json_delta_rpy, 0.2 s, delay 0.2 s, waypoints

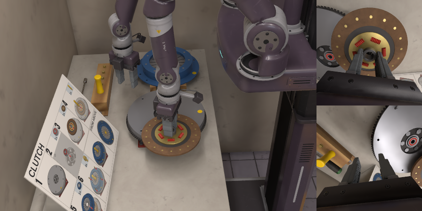R 459 -62 152, -1 1 -100, -86 51 2, 46. L 314 151 120, 0 0 -100, 32 95 0, 32. Base. Camera 298 1097 1023, 4 -76 -65, -100 0 -6

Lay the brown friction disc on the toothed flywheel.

{"right": {"position": {"x": 78.9, "y": -47.2, "z": 9.7}, "rotation": {"roll": -0.4, "pitch": -0.5, "yaw": -7.3}}, "left": {"position": {"x": 11.9, "y": -95.7, "z": -2.5}, "rotation": {"roll": 0.0, "pitch": -0.3, "yaw": -0.8}, "grip": 0.00}, "base": {"forward": -0.1, "left": -0.4, "turn_left": -0.1}}
